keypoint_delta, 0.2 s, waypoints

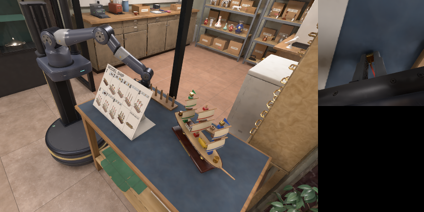R -67 729 963, -14 99 2, 9 -1 100, 15. Base. Camera 1506, 5 62 78, 100 -8 0

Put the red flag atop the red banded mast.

R500469500502500513500500485 B500500500
